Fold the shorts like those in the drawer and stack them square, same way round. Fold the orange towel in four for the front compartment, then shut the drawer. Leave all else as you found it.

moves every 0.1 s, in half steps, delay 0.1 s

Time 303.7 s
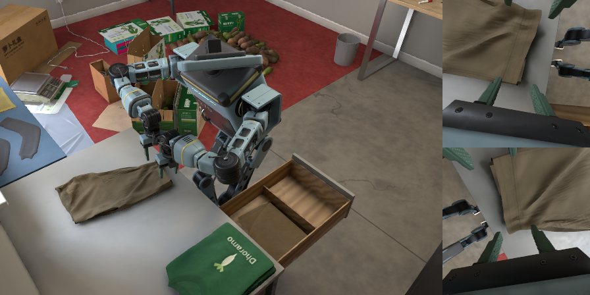C542 R429833591499599488414493449059e384763658 L447833561488599501585510552060e513769513

R500500500
hold
hold
hold
R500508500 L498508500
R500516500 L498516498
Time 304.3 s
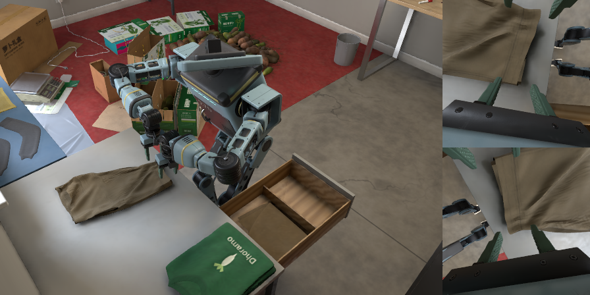C542 R429833591499599488415493448059e384763658 L447833561489599501585509552060e513769513

R500524498 L498526498
R502530498 L498530498
R502536498 L498534498
R500536498e503514494 L496534497
R500536500 L496534497
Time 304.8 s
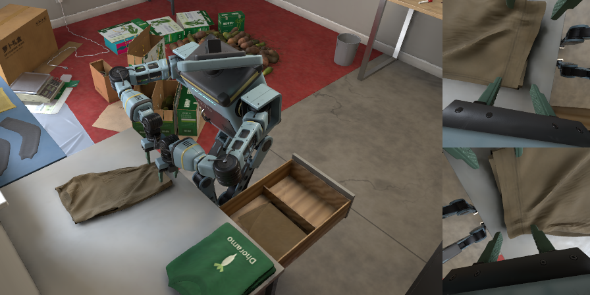C542 R429840591499599488415493448059e384767657 L447840560489599501585509552060e513773513

R500532498 L497532495
R502528500 L500528498
R500518498 L498518498
R500510500 L500510500
hold
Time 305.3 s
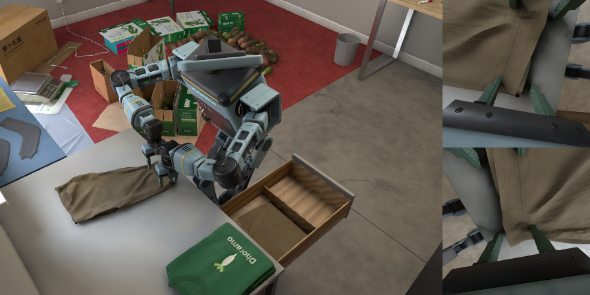C542 R429848590499599488415493448059e385771656 L446847559489599501585509551060e513777514

hold
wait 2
R500504500 L500504500
R500506500 L498506500
hold
hold
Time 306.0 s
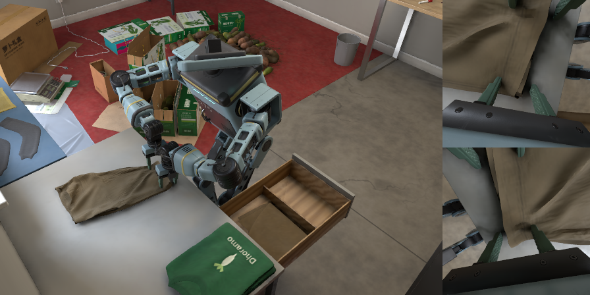C542 R430848590499599488415493448059e385771656 L446848559489599501585509551060e513778514

hold
R500506500500500498497 L500502500500500502497
hold
hold
R502504500502500500497 L500504500500500500497
hold
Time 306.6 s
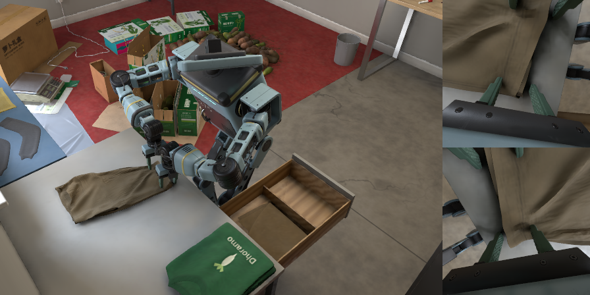C542 R429848590499599488415493448054e385771656 L446848559488599501585510551054e513778514

R502506502500500498497 L500502500500500500497
hold
R502504502500500498497 L500502500500500500497
hold
R502506500502500498497 L500502500500500498497
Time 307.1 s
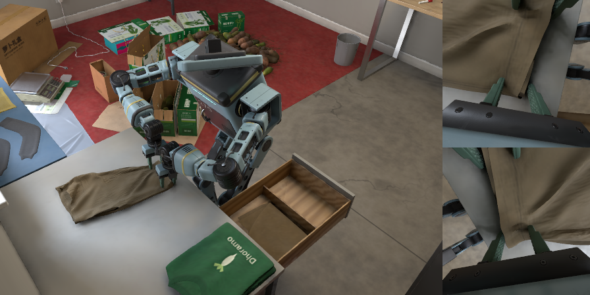C542 R429848590499599488415493448048e385771656 L446848559488599501585510551048e513778514

hold
R502506502500500498497 L500502500500500500497
hold
R502506502502500498497 L500502498502498500497
hold
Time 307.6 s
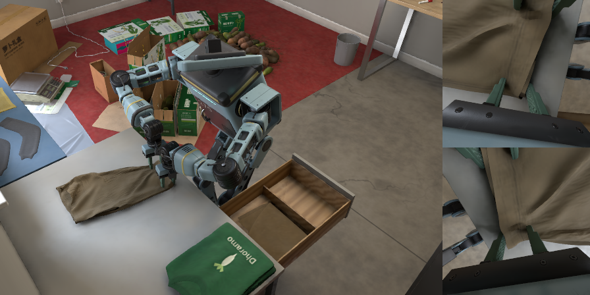C542 R429848590499599487415493448040e385771656 L446848559488599501585510551040e513778514

R502506500500500498497 L500502500500500498497
R502506500500500498500 Le496494499
R502506502500500498497 L500502500500500500497
hold
R502506502502500498497 L500504500500500498497
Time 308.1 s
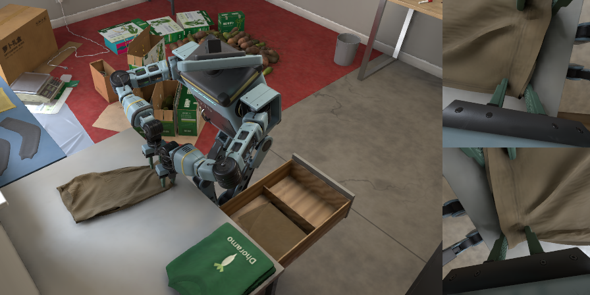C542 R429848590499599487415493448035e385772656 L446848559488599501585510552035e513777514

hold
R502506500502500498497 L500502500500500500497
hold
R502506502500500498497 L502504500502500500497
hold
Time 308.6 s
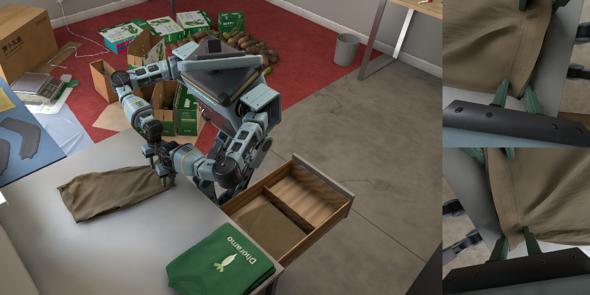C542 R429848590499599488415493448028e385772656 L446848559488599501585510552027e512777514

R504506503500500498497 L502504500500500498497
hold
R502506502502500498497 L500504500500500498497
hold
R502508500502500500497 L502504500500500498497
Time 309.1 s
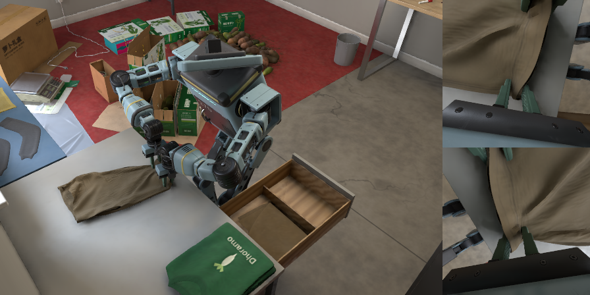C542 R429848590499599488415493448024e385772656 L446848559488599501585510552022e512777514

hold
R502506502500500498497 L502504500502500500497
hold
R502508502500500498497 L502504500500500498497
hold
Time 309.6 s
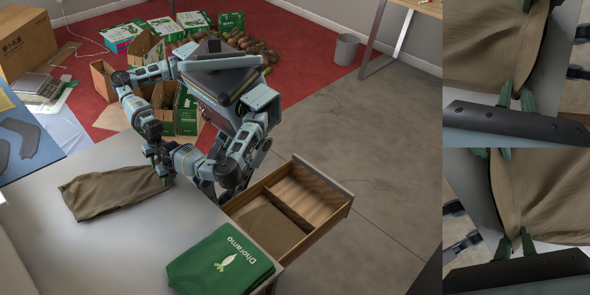C542 R429848590499599488415493448018e385772656 L446848559487599501585510552016e513777514

R502508502502500498497 L500506500500500498497
hold
hold
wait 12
R502508502500500498492 L502506500500500500493
R502508502500500498492 L502506500500500500493
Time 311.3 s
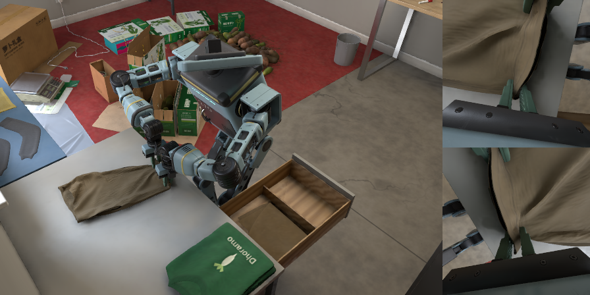C542 R429848590499599488415493448016e385772656 L446848559488599501585510552014e512777514

R502508502502500500493 L502506500500500498493
R500508502502500500495 L502506498500500498495
L502506498502500498495
R500510502
hold
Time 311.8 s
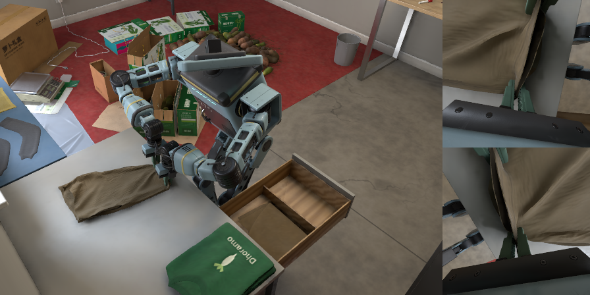C542 R430847590499599487415493448007e385771656 L446848560488599501585510551009e512777514

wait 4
R502504502 L502502498
R503496505 L504494499
R503488505 L508486501498500500500
R505482505 L510480504
R511474508500500502490e498480500 L511472506
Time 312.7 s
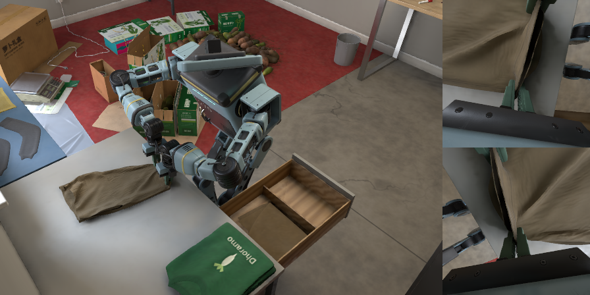C542 R430846591499599488415493448005e385771656 L447846560488599501585510551007e513776514

R517468511e498476500 L517468509500498502500
R522466516498498502500e498478502 L524466514497498504500
R525466520498498502500 L529466519
R527464523497498504500 L533464521498500502500
R529464523 L533464520497498504500
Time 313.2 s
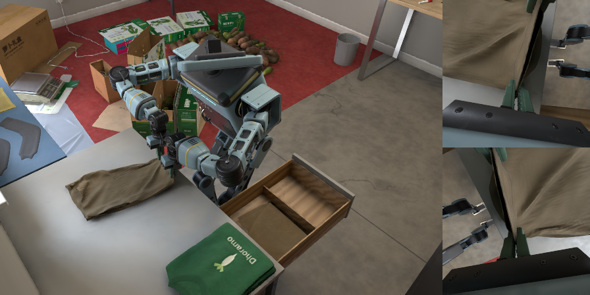C542 R435837594498599486415490448005e384766656 L453837564486599499584512552007e515772512

R529464521499498504500 L531464519497498504500
R527462521499498504500 L531462519
R525460520 L529460519498500500500e503470496
R523458518 L526458516
R520456517500498500500 L524454514500498500500
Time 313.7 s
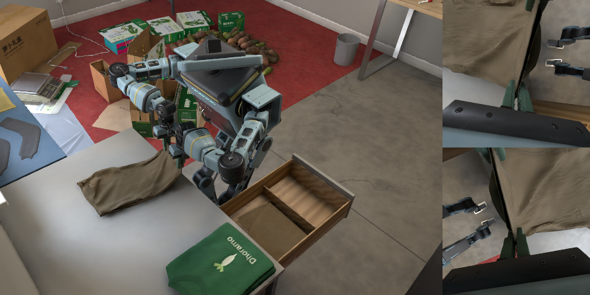C542 R443826599495599484416487447005e385760655 L460826569484599498584515553007e517767511

R518454515 L524454514
R518458515 L522458512
R516462513500498500500 L518462511500500500500
R515468510 L517468509
R511472510e500474502 L513472506
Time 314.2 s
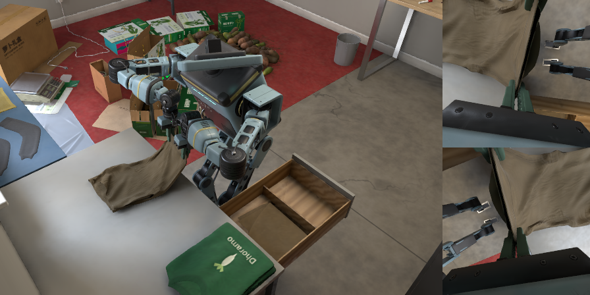C542 R447815603496598483417487446005e386753654 L466815573483599498583515554007e518760511

R509478508500500498500 L511480506502500500500
R505484507 L510484504
R501492504 L506490501500498500500
R500498502
hold
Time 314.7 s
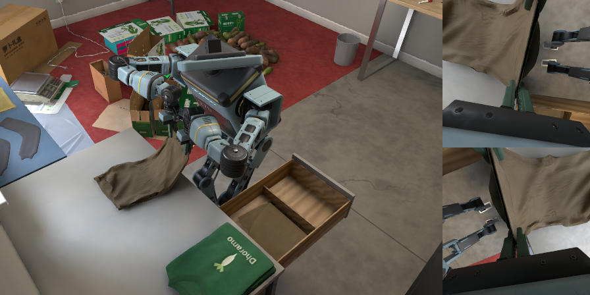C542 R449811604496598483417488446005e386749654 L468811575482598499582515555007e518757510

hold
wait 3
B505500500
B516500500
B530499499
B544499499
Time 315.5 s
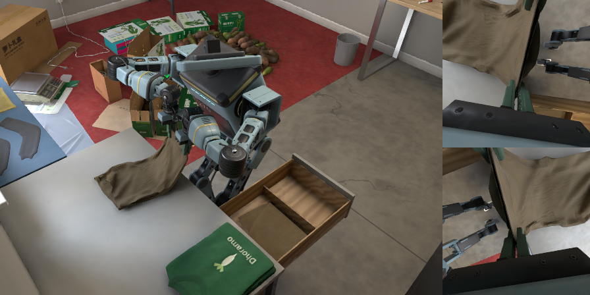C542 R447810602496598483417487446005e384749653 L466810573482598498582516554007e516757509

B554499499
B559498499
B559498499
B555499499
B547499500
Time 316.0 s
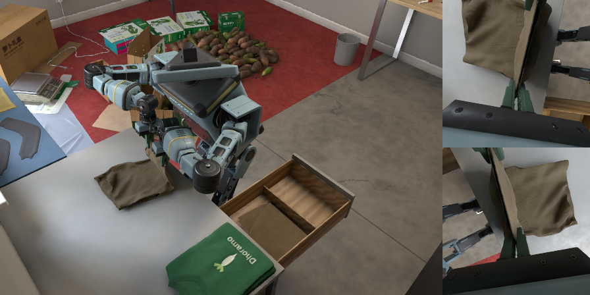C542 R423811583497598483417488446005e363749635 L442811553483598499583515554007e494757491

B535499500
B521499500
hold
hold
hold
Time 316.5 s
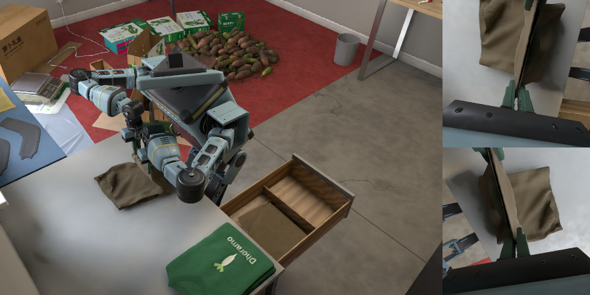C542 R413811574497599483417488446005e350749625 L431811545483599499583515554007e481757480

hold
hold
hold
hold
hold
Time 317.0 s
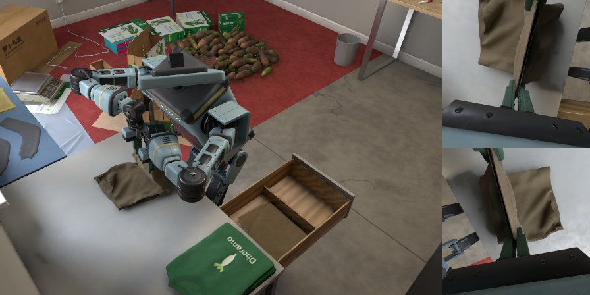C542 R413811575496598483417488446005e350749625 L432811545483598499583515554007e482757481

hold
R495502495 L496502497500500498500
R491504492502500498500 L491504492502500498500
R487506490503498496500 L488506488503500496500
R484506487503498494500 L486506486505498497500
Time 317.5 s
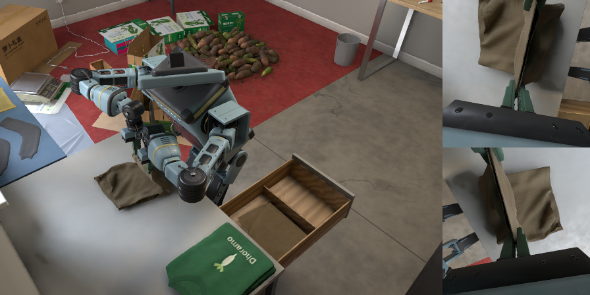C542 R412811574497599484417489446005e350750625 L431811544484599500583514554007e482758481

R480508485505498495500 L482506485505498495500
R477508482505498495500 L480508483505498495500
R475510480505498495500 L477510480505500493500
R471512477507498493500 L475512480507498493500
R468514475508498491500 L471512477508498491500
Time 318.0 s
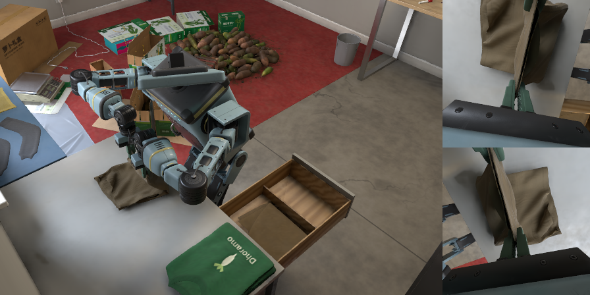C542 R407813569502599488417495444005e349753628 L426813540489599504583507556007e483760480

R466514472508498491500 L470512475508498491500
R464514470508498491500 L466514472508498491500
R463516468508498491500 L466516470509498491500
R461516467508498491500e504510490 L466516470510498489500
R463514468508498491500 L466514472510498489500
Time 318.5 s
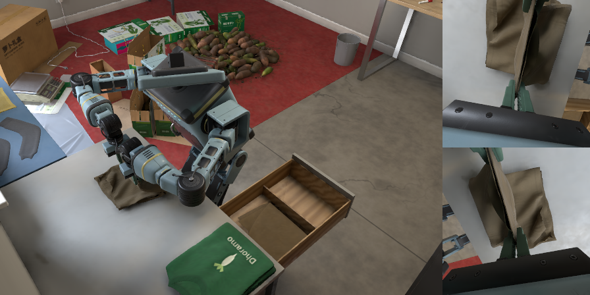C542 R398817562511599496418506442005e348758628 L418817533497599511581496558007e481764481

R462516470508496491500 L466516472508498489500
R462520470508496489500 L466518472508498491500
R464524470510498489500 L466522472510498489500e480508509
R464528472510498489500 L466528472510496489500
R466530472508498489500 L468530475508498489500
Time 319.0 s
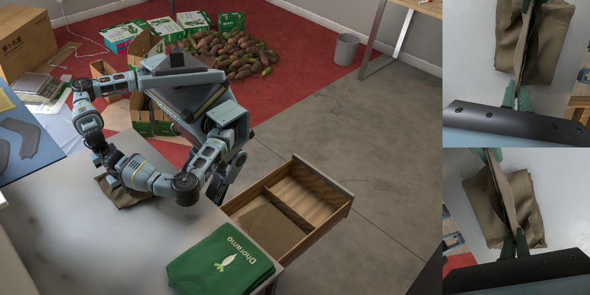C542 R388823554520598504421519441005e350762624 L409823525507598520579483558007e476767483

R466532472508498489500 L467530477508498489500
R464530472510498489500 L467530477510498489500
R466530470510498489500 L468532475510498487500
R466530470509498491500 L466530474510498487500
R468530473508498491500e525516459 L468530475508498489500
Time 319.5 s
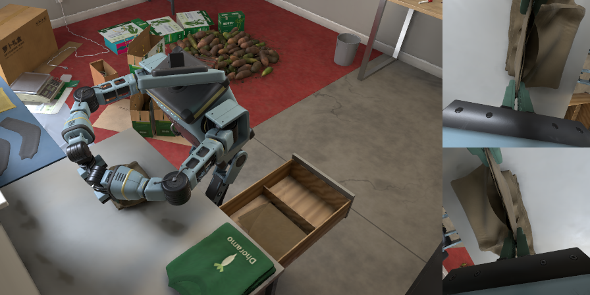C542 R379831546530594513425532442005e354769616 L400831518518594528575469558007e467772489

R469528477508498491500e524514461 L471526477508498491500
R475524480508498491500e526514462 L475522482508498491500
R479520482505500493500 L480520485505500493500
R482512485505500495500 L482514487505500495500
R485512490505500497500 L485512490503500494500
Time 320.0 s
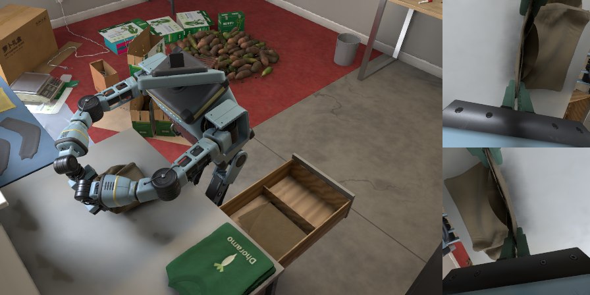C542 R372838541538591520429542444005e360773606 L394838513525591534572459556007e456776497

R487512490505500497500 L487510490503500496500
R489510490503500496500 L489510492503500496500
R491508492503498496500 L491510492503500496500
R493506493 L493506495
R495504495502500498500 L495504495502500498500
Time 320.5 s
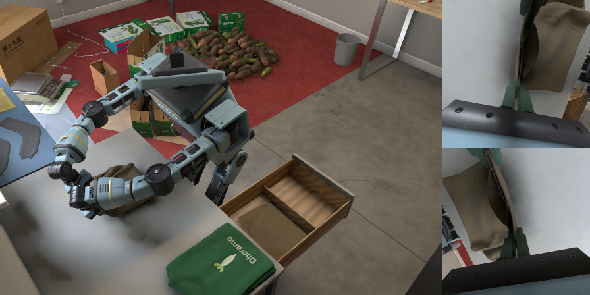C542 R369840538541588523431546445005e366776599 L391840511529588537570454555007e450778504

hold
L500502500
R500502500
hold
R500500500
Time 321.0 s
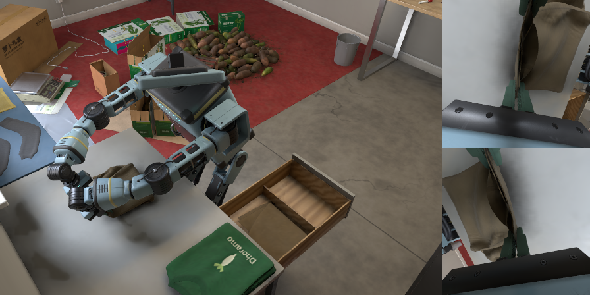C542 R368841538541588524431547445005e368776597 L390841510529588538570454555007e448778506

hold
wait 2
R496506497 L496508497
R495514495 L495514495
R495518495500500502500 L494518497498500502500
R495516495 L495514495
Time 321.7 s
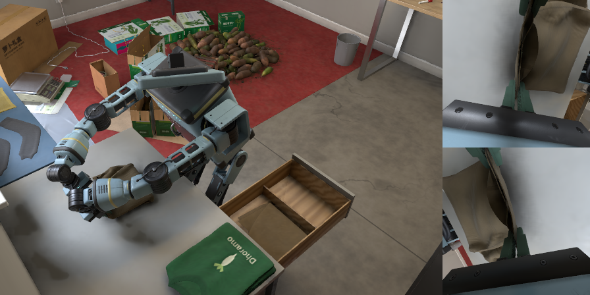C542 R368843537541588524431547445005e370777596 L390843510529588538570454555007e447779508

R496508497498500502500 L497508495
hold
hold
hold
R500500500500500500525 L500502500500500500523
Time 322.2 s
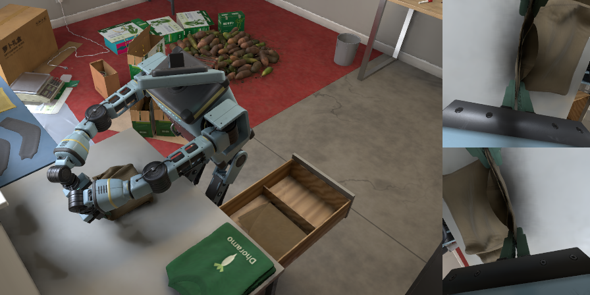C542 R367844537540589523430545445005e371778595 L389844509528589537570455555007e446779509

hold
hold
hold
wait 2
R498500498 L498498500500500502500
R497500495498500502500 L496498497497500504500
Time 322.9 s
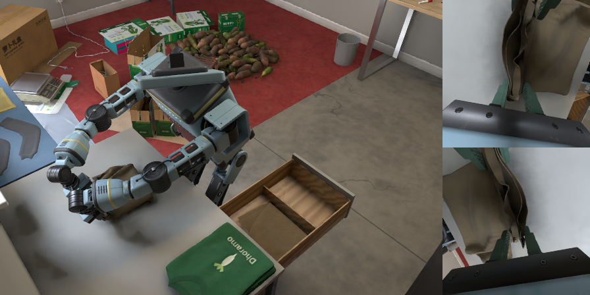C542 R367844537540589523430545445030e370778595 L389844509528589537570455555030e446780509

R495500495495500503500 L493500493495500505500
R491500492495500505500 L491500492495500505500
R489500490495500507500 L489498490495498505500
R489498490495500507500 L489498490495498507500
R485498490493500507500 L488500488494500509500
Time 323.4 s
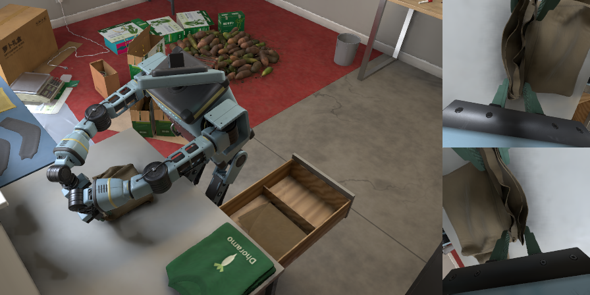C542 R365844535537591520429541443030e370777595 L387844508524591534572460557030e447779508

R484498487491502509500 L486500488492500509500
R484498485490502511500 L484498487490500511500
R484494485490500511500 L484494485490500513500e506484487
R484484487490500513500 L486486484490500513500e513478480
R483472491487500516500 L490472486488500514500e523476467
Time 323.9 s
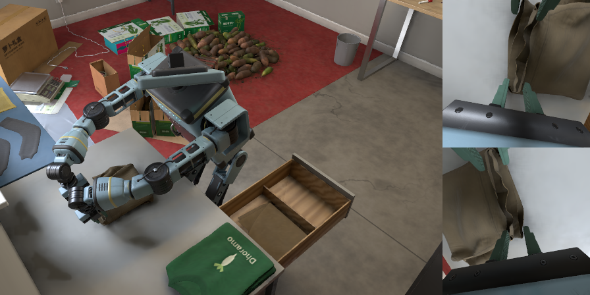C542 R361843532529595512425530441030e368775597 L383843504516595527575471559030e449777505

R488466498487500516500 L495466491486500514500
R493458507490500515500e463462541 L503458492486500514500
R502460527492500513500e457462552 L524460504488500510500
R511462544492498509500e453466565 L542462513491500509500
R515462557495498507500 L552462518493498507500
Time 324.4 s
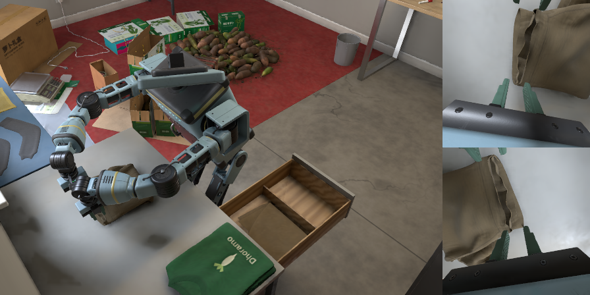C542 R359834533515599502422513439030e359767607 L384834502504599515578487562030e458770495

R519464560495498507500 L553462521493498505500
R521464560495498505500 L555462523493500505500
R519464560495498505500 L555464521493500505500
R518462562495498505500 L557464521495498505500e549474475
R519464560497498508500 L555464521495498503500
